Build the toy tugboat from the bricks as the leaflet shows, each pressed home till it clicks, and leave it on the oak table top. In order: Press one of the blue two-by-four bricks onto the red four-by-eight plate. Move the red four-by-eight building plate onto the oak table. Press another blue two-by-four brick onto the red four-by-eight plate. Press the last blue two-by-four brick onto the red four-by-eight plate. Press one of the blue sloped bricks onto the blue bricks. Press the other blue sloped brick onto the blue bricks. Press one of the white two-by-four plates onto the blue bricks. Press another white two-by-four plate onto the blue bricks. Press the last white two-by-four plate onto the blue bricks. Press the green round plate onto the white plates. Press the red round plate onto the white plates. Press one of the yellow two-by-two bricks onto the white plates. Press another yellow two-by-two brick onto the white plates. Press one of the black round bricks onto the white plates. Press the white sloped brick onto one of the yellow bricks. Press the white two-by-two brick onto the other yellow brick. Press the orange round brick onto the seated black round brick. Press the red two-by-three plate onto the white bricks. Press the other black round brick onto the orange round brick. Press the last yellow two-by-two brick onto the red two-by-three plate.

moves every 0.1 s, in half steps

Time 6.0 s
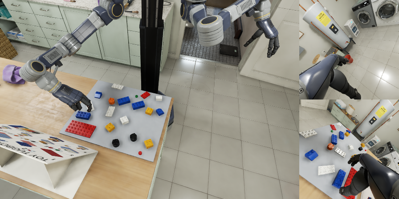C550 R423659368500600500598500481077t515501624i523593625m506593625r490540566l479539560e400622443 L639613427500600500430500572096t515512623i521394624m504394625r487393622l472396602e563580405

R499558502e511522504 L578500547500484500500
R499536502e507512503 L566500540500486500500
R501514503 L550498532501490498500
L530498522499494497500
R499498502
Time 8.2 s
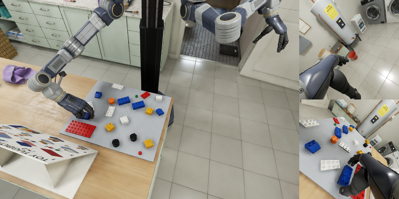C550 R422671367500600500598500482077t515501624i523593625m506593625r490540566l479539560e402627444 L652613436500600500424500565096t515512623i521394624m504394625r487393622l472396602e580578408

R499508502
hold
R501500503
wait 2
Rt500505500i500495500m500496500
Rt500506500i500494500m500495500
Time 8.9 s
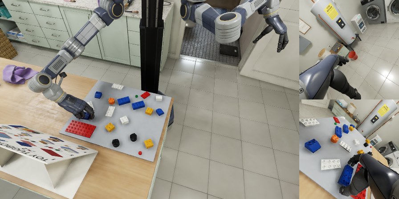C550 R422671367500600499598500482072t515503624i523590625m506591625r490540566l479539560e403627444 L652613436500600500424500565096t515512623i521394624m504394625r487393622l472396602e580578408

Rt500506500i500494500m500495500
Rt500505500i500494500m500495500
Rt500505500i500494500m500495500
Rt500505500i500494500m500495500
Rt500499500i501500500m500495500
Rt500506500i500497500m500498499
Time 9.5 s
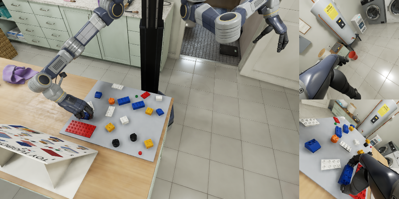C550 R422671367500600499598500482061t515508624i524583625m506584625r490540566l479539560e403627444 L652613436500600500424500565096t515512623i521394624m504394625r487393622l472396602e580578408

Rt501520499i499492500m500493499r500500498l500500498
Rt502532495i499486499m500488497r500500497
R499494502t502533494i499484498m500485497l501500497
R499474502500502500500t502533494i499482498m500483497r500500497
R500456500500506500500r500500497l501501498
